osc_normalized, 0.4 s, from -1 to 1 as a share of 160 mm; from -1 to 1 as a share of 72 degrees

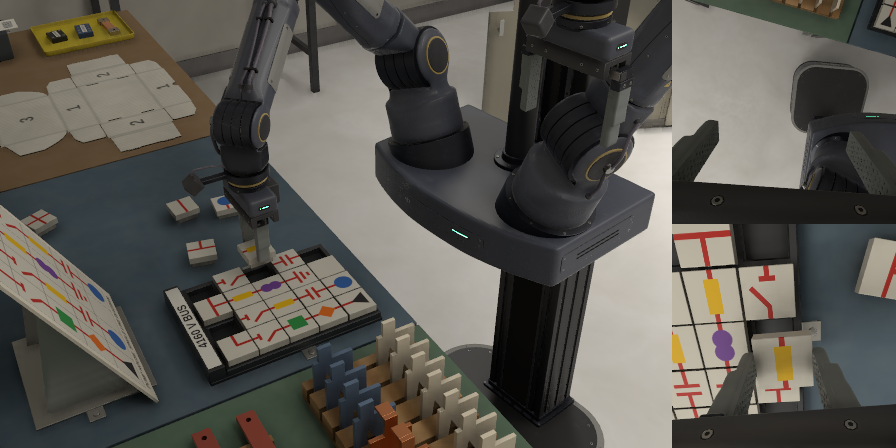R 498 -89 72, -1 0 -100, -14 -99 0, 47. L 282 322 395, 0 0 -100, 0 -100 0, 110. Base. Camera 1010 849 850, -48 -66 -57, -80 60 -4

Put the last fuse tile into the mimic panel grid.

[0.028, 0.055, -0.023, 0.002, 0.001, -0.011, 0.33, 0.000, 0.000, 0.000, 0.000, 0.000, 0.000, -1.00, 0.000, 0.000, 0.000]
